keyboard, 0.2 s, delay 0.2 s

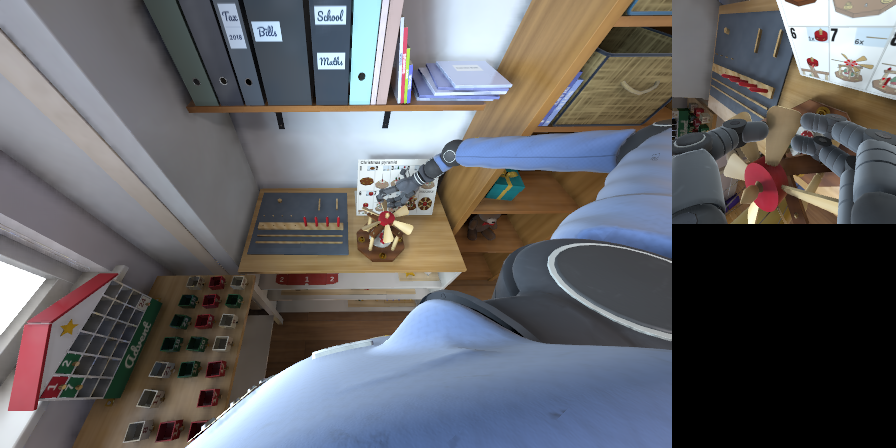R 220 775 699, -60 80 4, 78 58 23, 32, tips 0 -30 159, 15 28 160, -15 20 161. Base. Head -23 53. Camera 976, 0 80 60, 100 0 0

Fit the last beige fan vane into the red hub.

> d1 w2 x15
